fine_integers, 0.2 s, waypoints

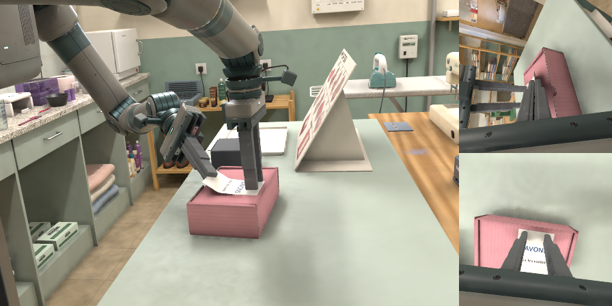R 599 -121 84, 4 -1 -100, -25 -97 0, 34. L 509 -90 90, 44 -81 -40, -51 14 -85, 0. Base. Camera 590 -998 406, -4 96 -29, 100 2 -7
59933,-12065,8351,31076,-3973,663,3440,50874,-8978,9041,-11088,23256,-16904,17,0,0,0

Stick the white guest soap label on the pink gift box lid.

59941,-12019,7560,31060,-3951,744,3440,50836,-9020,9057,-11093,23271,-16882,11,3,3,2
